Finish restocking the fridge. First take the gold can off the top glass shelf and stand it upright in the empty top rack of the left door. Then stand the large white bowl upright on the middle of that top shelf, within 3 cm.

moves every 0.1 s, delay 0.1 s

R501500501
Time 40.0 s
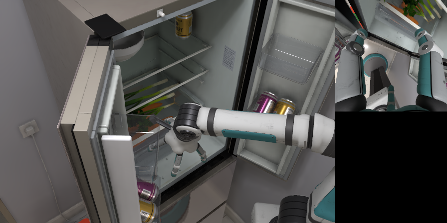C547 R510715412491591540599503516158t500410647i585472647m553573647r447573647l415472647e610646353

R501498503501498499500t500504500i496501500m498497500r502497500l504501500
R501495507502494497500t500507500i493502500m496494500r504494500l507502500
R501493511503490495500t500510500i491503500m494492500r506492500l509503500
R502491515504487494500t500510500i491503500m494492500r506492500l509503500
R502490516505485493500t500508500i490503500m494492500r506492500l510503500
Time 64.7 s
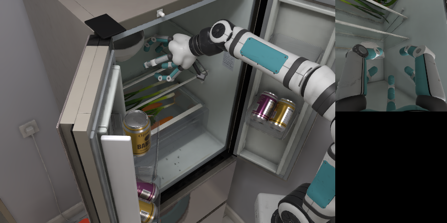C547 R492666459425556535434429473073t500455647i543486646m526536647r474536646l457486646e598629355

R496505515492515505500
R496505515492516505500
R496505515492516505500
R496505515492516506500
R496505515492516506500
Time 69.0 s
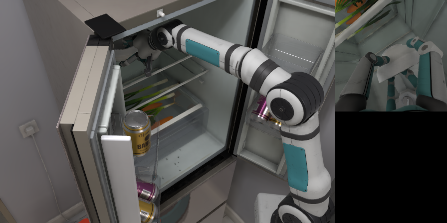C547 R472682494448564557457423548027t500484644i565479648m514520643r486520643l435479648e573636383

Rt500517492i505498500m493490495r507490495l495498500
Rt500517491i505498500m493490494r507490494l495498500
Rt500515493i505498500m493489493r507489493l495499500
Rt500514493i504499500r506489493l495499500
Rt500516492i504499500l495499500
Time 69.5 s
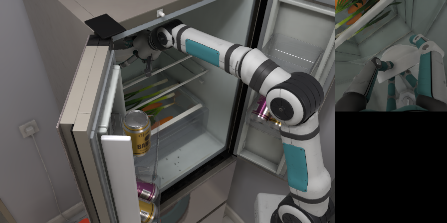C547 R472682494449565556457424548013t500496642i574476648m511517642r489517642l426476648e573636383

Rt500517490i504499500l496498500
hold
R501497499
R502496499
R502496499
hold
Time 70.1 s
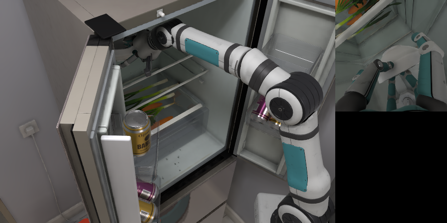C547 R472682494449565556456424549014t500498643i578475648m510518643r489519643l422474648e573636383

hold
R502493499502500502500
R503488499503500503500
R507487502504501503500
R512488506505502503500
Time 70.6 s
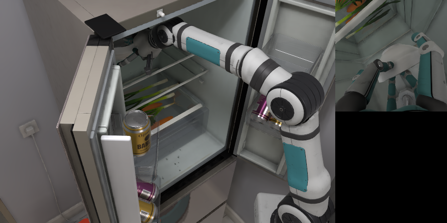C547 R473679495448563558458422547015t500498643i578475648m510519643r489520643l422474648e574636382

R519491510504503503500
R523494513503504503500
R522497513503504503500
R518500511502504502500
R512503507501503500500
